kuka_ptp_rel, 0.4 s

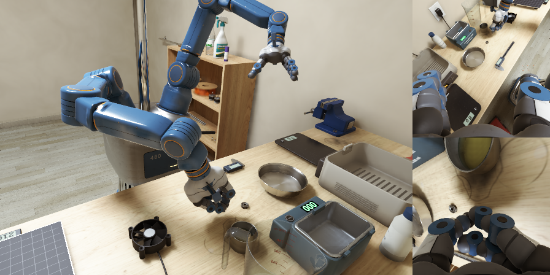R joints 27 73 66 65 113 -66 -45, 648 -82 41, 18 39 -90, -21 -88 -43, 0, tips 0 -20 115, 16 -8 110, -16 -19 89. L joints 17 -3 -6 105 32 57 -7, 444 287 303, 53 -52 -67, -78 -62 -14, 115, tips 0 72 116, 15 -71 117, -15 -71 117. Torso joints 153. Camera 1033 -416 495, -72 53 -46, 57 82 6

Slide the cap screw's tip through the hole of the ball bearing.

R: PTP_REL {A1 -2.14, A2 2.22, A3 1.81, A4 -8.17, A5 1.80, A6 -7.93, A7 -20.25}
